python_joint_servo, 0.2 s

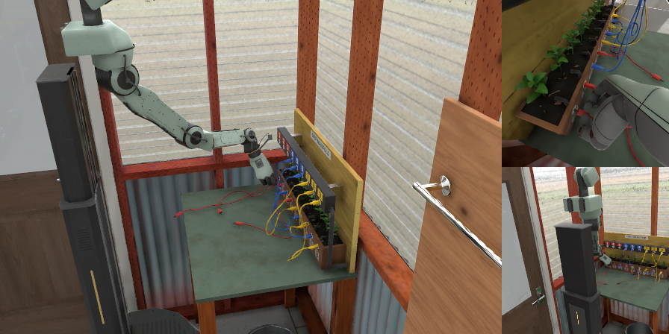R joints -32 37 41 -30 -73 142, 706 264 60, 44 28 -85, 0 -95 -31, 0, tips 22 42 129, 25 67 131, 8 54 75, -13 52 67. Torso joints 832. Base. Camera 229 -1622 1121, 17 88 -45, 98 -20 -2
arm.servo_j([-0.560, 0.641, 0.721, -0.526, -1.272, 2.482])
arm.gripper.move(0.000)
arm.move_thumb(0.022, 0.042, 0.129)
arm.move_index(0.025, 0.067, 0.131)
arm.move_middle(0.008, 0.054, 0.075)
arm.move_ring(-0.013, 0.052, 0.067)
torso.move(0.832)
base.move(0.000, 0.000, 0.000)

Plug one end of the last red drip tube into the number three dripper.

arm.servo_j([-0.557, 0.645, 0.720, -0.525, -1.272, 2.479])
arm.move_thumb(0.024, 0.064, 0.116)
arm.move_index(0.030, 0.044, 0.114)
arm.move_middle(0.008, 0.053, 0.076)
